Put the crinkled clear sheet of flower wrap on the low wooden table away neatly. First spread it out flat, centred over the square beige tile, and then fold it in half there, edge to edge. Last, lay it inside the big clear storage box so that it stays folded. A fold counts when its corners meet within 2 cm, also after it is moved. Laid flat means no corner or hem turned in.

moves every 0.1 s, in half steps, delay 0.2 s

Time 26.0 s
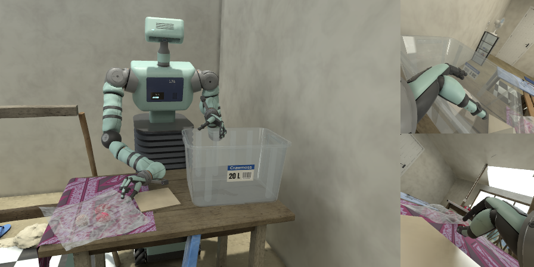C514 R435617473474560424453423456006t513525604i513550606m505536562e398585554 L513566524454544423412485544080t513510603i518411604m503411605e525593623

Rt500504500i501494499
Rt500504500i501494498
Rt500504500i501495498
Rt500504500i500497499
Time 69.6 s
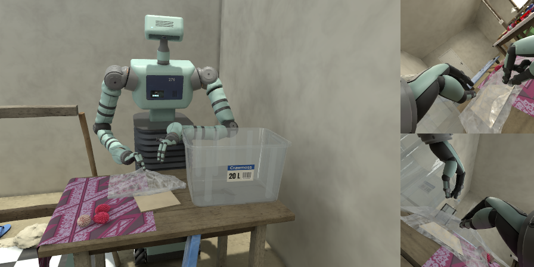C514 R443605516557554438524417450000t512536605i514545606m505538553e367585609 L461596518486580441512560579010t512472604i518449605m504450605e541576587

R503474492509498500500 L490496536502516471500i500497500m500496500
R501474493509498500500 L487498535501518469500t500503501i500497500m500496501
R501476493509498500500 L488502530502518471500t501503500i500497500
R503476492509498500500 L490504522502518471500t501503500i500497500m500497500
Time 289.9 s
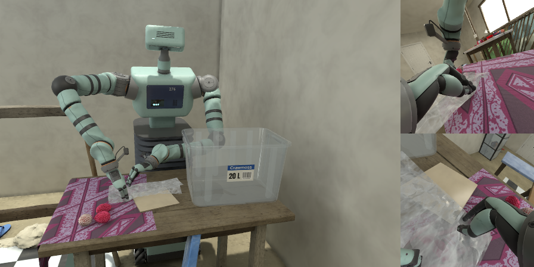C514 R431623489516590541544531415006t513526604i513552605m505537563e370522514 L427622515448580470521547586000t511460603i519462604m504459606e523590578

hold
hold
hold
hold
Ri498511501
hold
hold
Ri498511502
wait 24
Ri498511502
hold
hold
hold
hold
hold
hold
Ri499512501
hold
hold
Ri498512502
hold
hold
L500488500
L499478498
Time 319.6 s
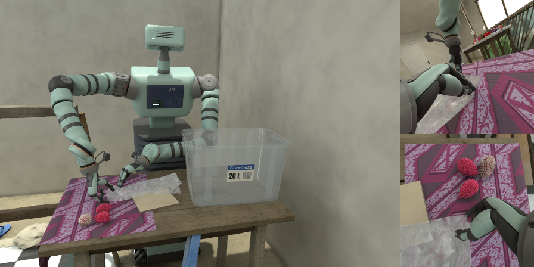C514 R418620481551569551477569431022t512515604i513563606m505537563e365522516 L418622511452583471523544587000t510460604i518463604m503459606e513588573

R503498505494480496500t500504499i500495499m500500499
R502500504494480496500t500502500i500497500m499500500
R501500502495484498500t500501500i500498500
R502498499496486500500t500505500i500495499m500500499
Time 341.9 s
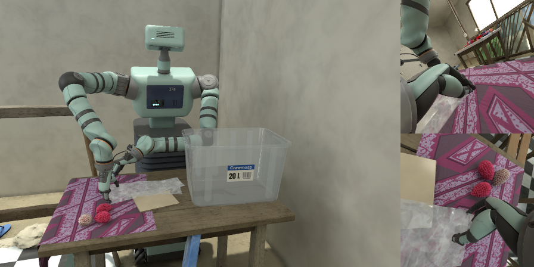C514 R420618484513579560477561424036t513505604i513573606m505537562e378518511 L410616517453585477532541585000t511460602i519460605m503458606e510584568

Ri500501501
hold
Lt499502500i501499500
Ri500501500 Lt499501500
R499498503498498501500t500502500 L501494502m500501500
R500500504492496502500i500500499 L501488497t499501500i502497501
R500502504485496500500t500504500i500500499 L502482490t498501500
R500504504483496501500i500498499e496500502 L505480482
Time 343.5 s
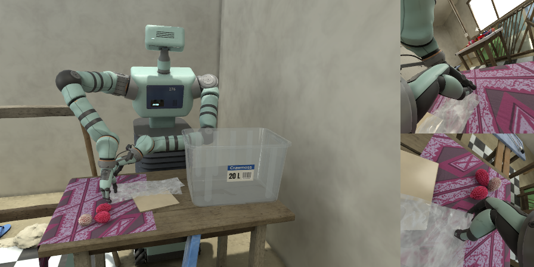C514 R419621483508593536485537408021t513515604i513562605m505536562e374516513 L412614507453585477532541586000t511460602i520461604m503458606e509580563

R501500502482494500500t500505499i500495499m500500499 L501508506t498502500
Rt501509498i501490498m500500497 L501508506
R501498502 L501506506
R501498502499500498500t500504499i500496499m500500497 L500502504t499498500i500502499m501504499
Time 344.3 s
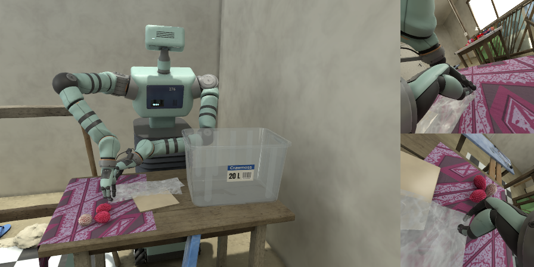C514 R419622483508597524490524403005t513526603i513551604m505536557e371519514 L411618509453585477532540586000t511460602i520464604m502460606e509581565

Rt500499501m500500501 Lt501493498
Ri500501501m500500503 Lt502492497i498504498
L504496503t502492497
Rm500500502 Li497504498
Ri500499500m500500502 Lt502492498
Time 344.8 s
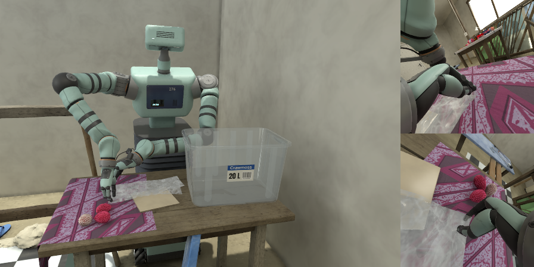C514 R419622483508597524490524404008t513524604i513553605m505537558e371519514 L412618509453585477532541586000t511459603i520464603m503460606e509581565

hold
Li498505497
Rt500501500
hold
hold
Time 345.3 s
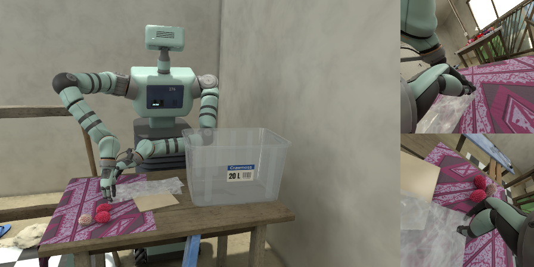C514 R419622483508597524490524404007t513524604i513552605m505537561e371519514 L412618509453585477532540586000t511459604i519463604m503460606e509582565

Rm500500501 Lm501506497
hold
Lt502493497
Li497505498
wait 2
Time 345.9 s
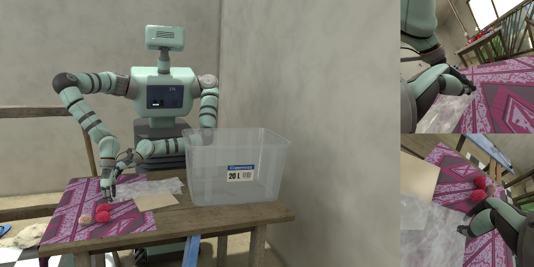C514 R419622483508597524490524404007t513525604i513552605m505537561e371519514 L412618509453585477532540586000t512458603i520463604m502460606e509582565

Li498507497
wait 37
L499498503
L500500504
L501502506
L501502506
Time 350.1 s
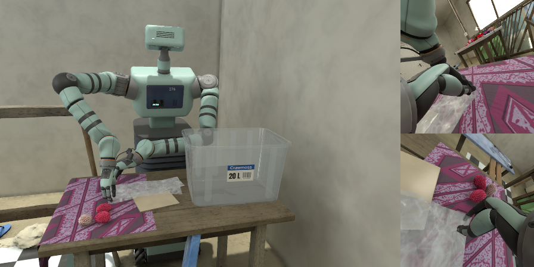C514 R419622483508597524490524404007t513525604i513552605m505537561e371519514 L412618509453585477532540586000t511459603i519463604m502460606e509582566

hold
R501496502501500502500
R500494500509502500500 L501490502
R499492498519504498500 L502482504
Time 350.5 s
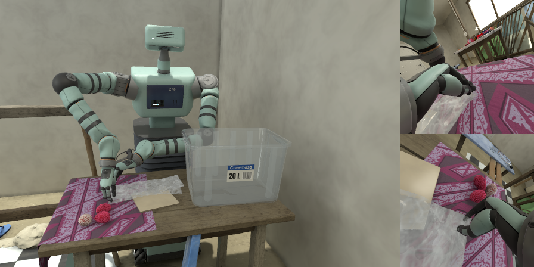C514 R419622483508597524490524404007t513525604i513552605m505537561e371518514 L411619509453585477532541586000t511459603i519463604m502460606e509582566

R500490496524506500500t500498500i500502500e510496498 L502474504
R498488496525506502500m500500501e505508497 L503470505
R496490495527508501500t500493500i500509500 L505470506
R494490492528510498500t500498500i500504500 L509470509500498500500e513494490
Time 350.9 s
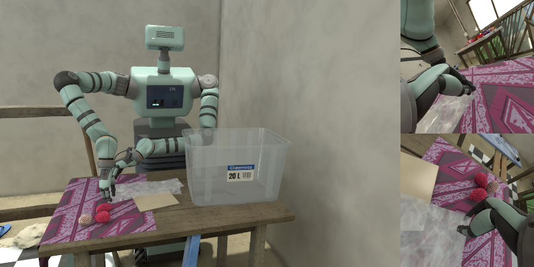C514 R419621482510592537487538409008t513524604i513553605m505537561e373517513 L412615510453585477532541586000t511459603i519463604m502460606e510581565

R495488489525512497500t500494500i500507500 L518468514500496500500t502504501i499496501m501498499
R490488489522512499500t500493500i499508500 L525470519500494500500t501505501i500495502
R488486488519508502500t500493500 L522476518500494500500
R486482489512504503500 L516484515500496500500t500504501
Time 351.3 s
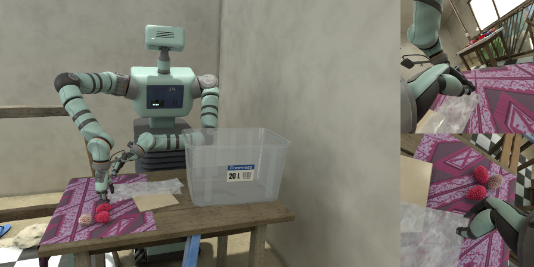C514 R418619480514583554481555419016t513519604i513560605m505537562e374519513 L414609512454585476530540586000t511459603i518461604m503459606e514582565

R486476493506500504500 L507490510t500504501i501498501
R486468498
R491460500501500502500 Lt500504501
R495460504 Lt499504501
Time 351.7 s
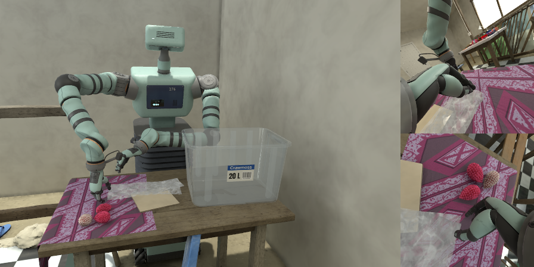C514 R414615478514579560478562424025t513514604i512566605m505537562e373518513 L417607514454585475528540587000t511459603i519460605m503458606e515583567

R501466506 Lt499504500i501498501
R503476505
R502486504 Lt499503500m500501500
Lt499501500i501499500
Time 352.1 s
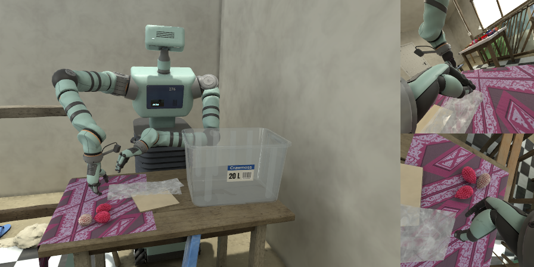C514 R413608479514579560477562425025t513513604i512566605m505537562e371514514 L417607514454585475528540587000t511459602i519460605m503458606e515583567

hold
Lt498501500
R502494504 L501494502i502497501e496502506
R502480504498500501500e492506506 L501482502498500501500e476524553
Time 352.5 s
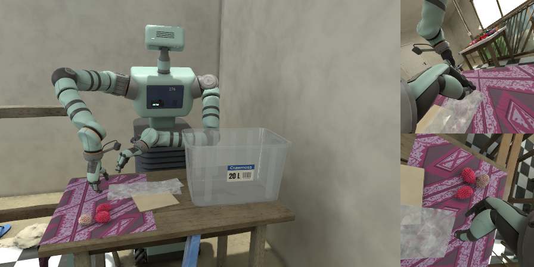C514 R413608479514579560477562425025t513513604i512566605m505537562e371514514 L417607514454586475528540587000t511460602i520462604m503458606e515583566

R501460502e483510515 L501464502m499500500e448528597
R499452503e485508520 L501454502497498499500t498501500e435506607
R500460504e493512519 L502460504e433484593
R500480504e498522514 L502478504500500500500e439484577
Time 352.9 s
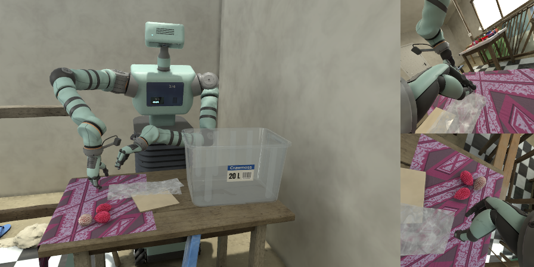C514 R413600478513579560477561424025t513513604i512566605m505537562e367514518 L417600514454585475528541587000t511460602i520461604m502458606e506586583

R501498502e497532508 L503496501503500501500e447496556
Re499526503 Le469504528
R503500501 L502500499
R501494502500500500500
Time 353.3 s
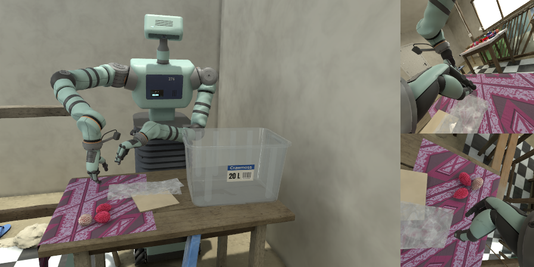C514 R413599479513579560477561425025t513513604i512566605m505537562e366518520 L417598514454586476528540587000t511460601i520461605m502458606e497584595

hold
R502494504 Le507498490
Lm501500500e529494469
L501496502e548486447
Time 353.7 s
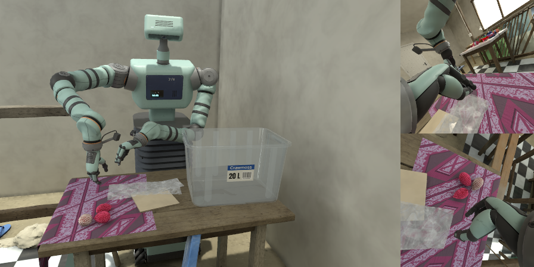C514 R413599479513579560477562425025t513513604i512566605m505537562e365519520 L417598514454586475528540587000t511460601i521461605m502458606e496585596

Le554478435
L501496502e552470432
Le545464435
Le528472456
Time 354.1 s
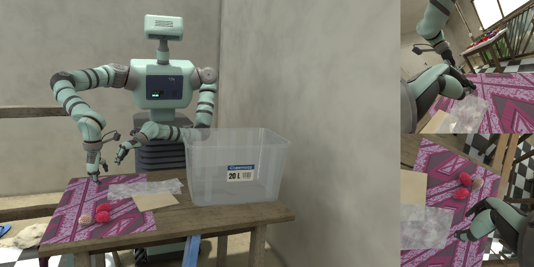C514 R413599479513579560477562425025t513513604i512566605m505537562e366519520 L417598514455586475528540587000t511460602i521461605m503458606e507581583

hold
hold
hold
hold
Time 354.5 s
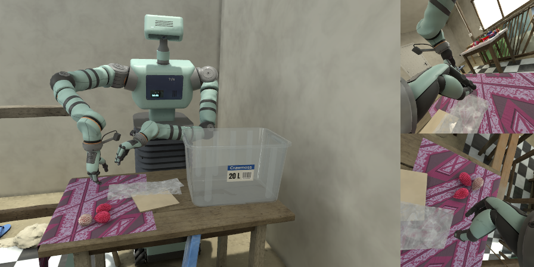C514 R413599479513579560477562425025t513513604i512566605m505537562e366519520 L417598514454586475528540587000t511460602i521461605m503458606e510577578

R501496502
R501500497495498498500
R499506489489498496500e502500499
R498512481484498494500e502496499
R497514475476494491500e498496501
R496516469470490488500e496496502
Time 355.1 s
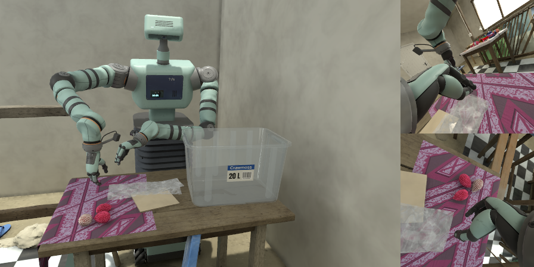C514 R413600476514581556479558421025t513513604i512566605m505537562e365518520 L417598514454586475528540587000t511460602i521461605m503458606e510577578

R496516464466486485500e496496502
R497514461462482485500e495496503
R499508465458476482500e491492504
R499504474457468478500e489492505
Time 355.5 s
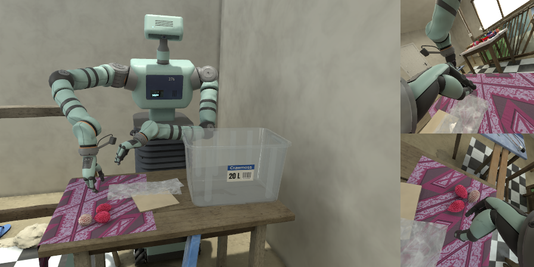C514 R413605468519591538492540409025t513513604i512566605m505537562e364516521 L417598514454586475528540587000t511460602i521461605m503458606e510577578

R501496484458462476500e489492505
R504490498460458475500e489492505
R505486515464456475500 Lt498502500
R507482534469454472500 Lm499500500
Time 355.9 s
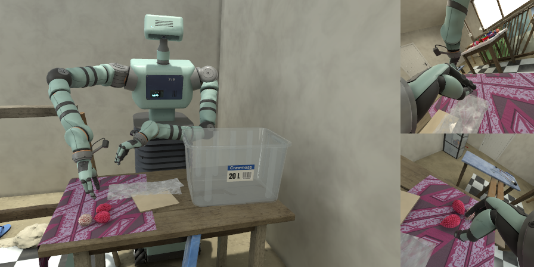C514 R413606462527595515520509402025t513513604i512566605m505537562e361514522 L417598514454586475528540587000t511460602i521461605m503458606e510577578

R503478549475454470500
R500476562479456470500e495492503
R496476568486458471500e498492501
R493474565492464473500e498496501 Lt499501500
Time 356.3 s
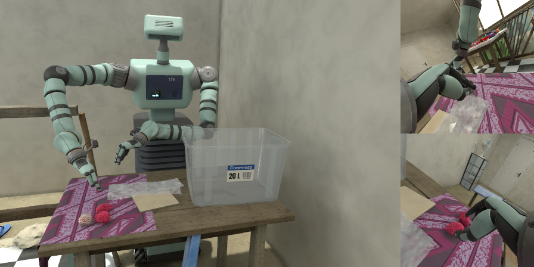C514 R414603469543590506551481416025t513513604i512566605m505537562e357511525 L417598514454586475528540587000t511461601i521461605m502458606e510577578

R489474562497468475500e498498501 Lm501500500
R491474555499474478500e500496500
R491478546501480484500e500498500
R492484535503486488500e500502500
